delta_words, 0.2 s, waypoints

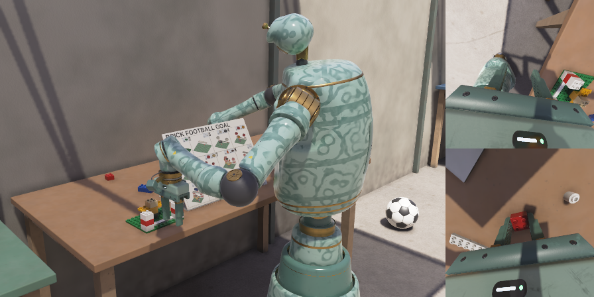R -31 675 2051, 1 100 0, -98 1 -18, 33. L -155 580 1258, 0 100 -1, -70 0 72, 50. Base. Camera 692, 0 28 96, 100 1 0

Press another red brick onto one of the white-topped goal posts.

R right 0 close 12 L right 0 B500500500
